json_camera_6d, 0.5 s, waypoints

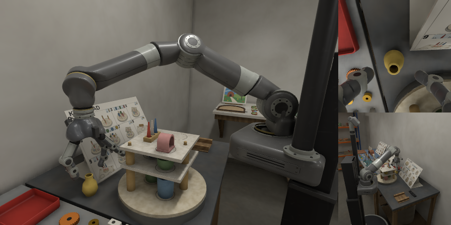R -270 182 636, -2 97 25, 58 -19 80, 71, tips 0 -48 176, 30 125 157, 0 46 178, -30 123 159. Base. Camera 441, 2 -97 -24
{"arm": {"position": [-0.270, 0.182, 0.636], "rotation": [-0.817, -0.159, 0.554, 0.576, -0.189, 0.795], "gripper": 0.071, "thumb": [0.000, -0.048, 0.176], "index": [0.030, 0.125, 0.157], "middle": [0.000, 0.046, 0.178], "ring": [-0.030, 0.123, 0.159]}, "base": [0.000, 0.000, 0.000]}

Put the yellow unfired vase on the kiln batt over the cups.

{"arm": {"position": [-0.271, 0.207, 0.642], "rotation": [-0.817, -0.159, 0.554, 0.576, -0.189, 0.795], "gripper": 0.027, "thumb": [0.000, -0.025, 0.176], "index": [0.030, 0.125, 0.157], "middle": [0.000, 0.022, 0.178], "ring": [-0.030, 0.125, 0.156]}, "base": [0.001, 0.000, 0.001]}
